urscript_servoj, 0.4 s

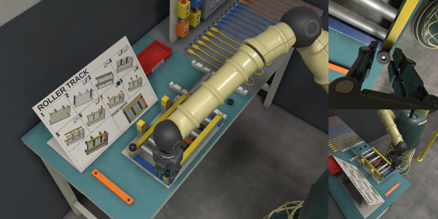R joints 136 2 58 92 -40 -68 158, 651 201 81, 0 0 -100, -100 3 0, 34. Torso joints 405. Base. Camera 424 652 1151, 27 -51 -82, -88 -47 0
servoj([2.3712, 0.0344, 1.0144, 1.6080, -0.7066, -1.1844, 2.7558])
rq_move(178)
set_torso([0.405])
set_base([0.000, 0.000, 0.0000])

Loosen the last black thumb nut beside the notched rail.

servoj([2.3726, 0.0351, 1.0124, 1.6104, -0.7045, -1.1823, 2.7644])
rq_move(223)
set_base([0.000, 0.000, -0.0001])
